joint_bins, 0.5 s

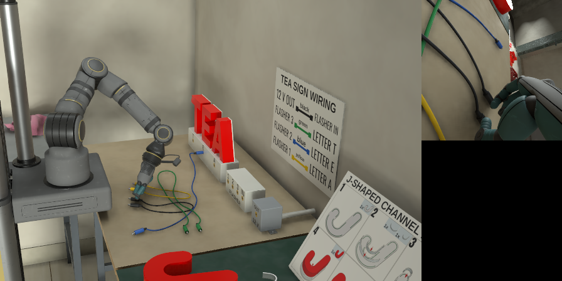R joints -69 61 -63 125 -146 -70 -87, 274 -5 19, -29 18 -94, -53 -85 0, 9, tips 15 24 91, 14 55 91, 6 36 62. Torso joints 569. Base. Camera -18 -1535 839, 31 88 -37, 95 -32 2

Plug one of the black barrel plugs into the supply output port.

132 133 134 125 133 131 128 31 128 128 128 128 128 128 128 128 128 129 128 128 128
